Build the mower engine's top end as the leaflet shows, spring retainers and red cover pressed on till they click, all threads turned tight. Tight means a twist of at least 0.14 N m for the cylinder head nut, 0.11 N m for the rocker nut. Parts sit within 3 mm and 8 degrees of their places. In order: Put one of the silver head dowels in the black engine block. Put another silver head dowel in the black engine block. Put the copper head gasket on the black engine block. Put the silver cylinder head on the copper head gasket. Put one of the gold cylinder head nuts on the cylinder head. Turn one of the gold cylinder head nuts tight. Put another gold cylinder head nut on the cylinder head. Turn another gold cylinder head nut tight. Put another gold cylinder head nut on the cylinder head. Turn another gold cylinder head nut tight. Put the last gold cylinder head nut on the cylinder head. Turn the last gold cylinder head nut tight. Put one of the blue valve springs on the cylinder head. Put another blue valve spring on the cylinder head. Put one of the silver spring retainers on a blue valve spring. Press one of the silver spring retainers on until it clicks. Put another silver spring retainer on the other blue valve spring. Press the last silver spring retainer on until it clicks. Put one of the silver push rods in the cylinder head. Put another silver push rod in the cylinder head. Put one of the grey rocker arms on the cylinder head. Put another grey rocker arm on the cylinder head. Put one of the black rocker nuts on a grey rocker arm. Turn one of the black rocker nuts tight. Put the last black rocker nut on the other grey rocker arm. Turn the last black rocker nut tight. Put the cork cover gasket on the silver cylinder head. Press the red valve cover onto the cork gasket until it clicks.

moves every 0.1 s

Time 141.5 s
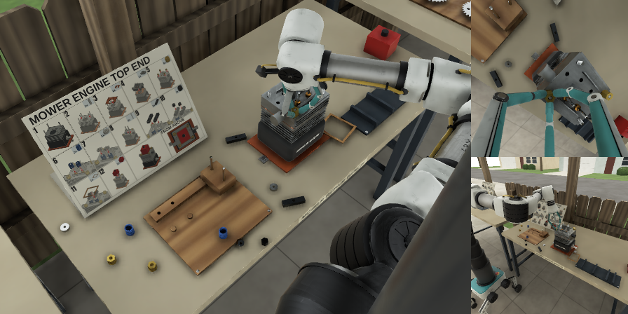C552 R536711447508597523562477575014t500487698i512507699m488507699e607638380

R500499499506575518500i489496496
R500499499507574518500t500507498
R500499499506571517500t500505498i492496497m507494497
R500499499505552513500t500502499i497499499m502498499
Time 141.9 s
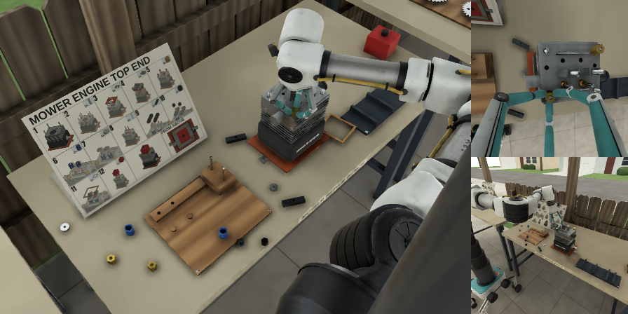C552 R536711447508597523599490508014t500487699i512507700m488506699e607639380

R500499499503531508500t500499500i501500500m499500500
Rt500499500i501501500m499501500
R500499498t500498500i502501500m499501500
Rt500498500i502502500m498501500
